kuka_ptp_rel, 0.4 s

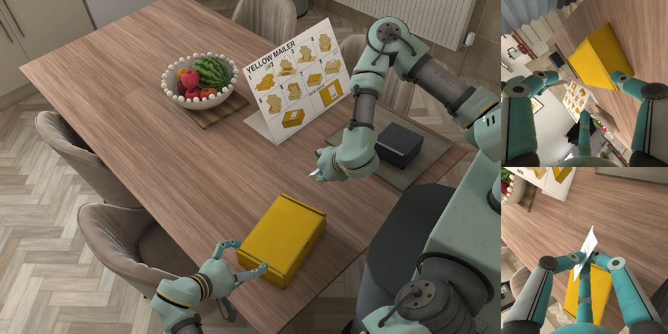R joints 111 13 -117 132 -147 113 102, 445 -107 215, 53 -30 -79, -76 24 -60, 0, tips 0 -8 145, 6 3 146, -6 4 146. L joints 49 59 -53 92 -80 88 76, 457 228 166, -8 -84 -54, 5 54 -84, 88, tips 0 52 146, 45 -25 146, -45 -26 146. Torso joints 360. Base. Camera 59 574 1127, 46 -47 -75, -78 -61 -9

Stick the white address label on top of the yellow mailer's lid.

R: PTP_REL {A1 -3.68, A2 -6.76, A3 5.25, A4 -12.69, A5 2.98, A6 -9.41, A7 -11.40}
L: PTP_REL {A1 0.01, A2 0.00, A3 0.01, A4 0.10, A5 -0.03, A6 -0.06, A7 0.12}
L: GRIP(88.5)
